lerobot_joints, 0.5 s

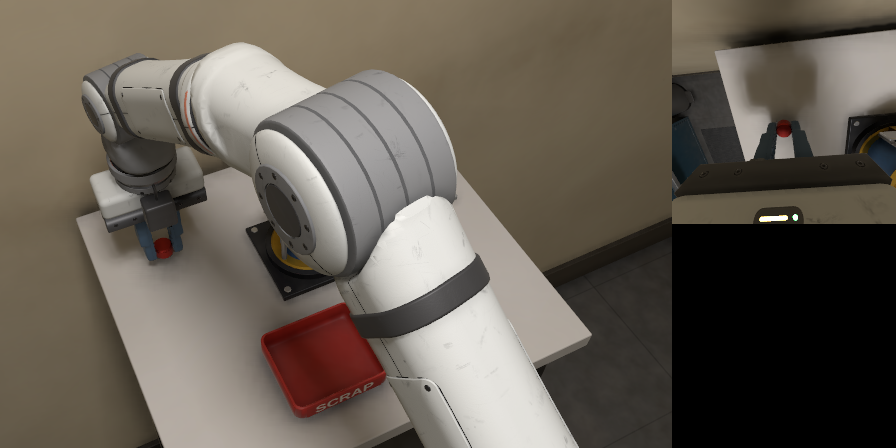R joints -12 46 79 0 56 12, 685 132 31, 0 -1 -100, 0 -100 1, 21. Torso joints 368. Camera 92 220 763, 56 -30 -77, -44 -90 3
{"j1.pos": -12.0, "j2.pos": 45.6, "j3.pos": 78.6, "j4.pos": -0.3, "j5.pos": 56.0, "j6.pos": 12.1, "grip.pos": 19, "t1.pos": 368.0}

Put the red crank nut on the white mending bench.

{"j1.pos": -11.9, "j2.pos": 47.2, "j3.pos": 78.9, "j4.pos": -0.1, "j5.pos": 54.0, "j6.pos": 14.2, "grip.pos": 0, "t1.pos": 367.8}
